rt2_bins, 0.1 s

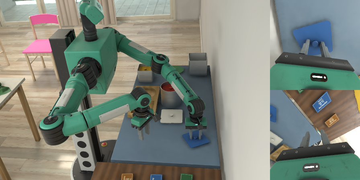R 397 -459 243, 0 0 -100, -45 -89 0, 37. L 634 -212 20, 0 -1 -100, -100 -5 0, 37. Base. Camera 604 -1441 1131, -19 82 -54, 98 17 -9

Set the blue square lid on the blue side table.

0 128 128 128 128 128 128 169 128 128 128 128 128 128 254 128 128 128
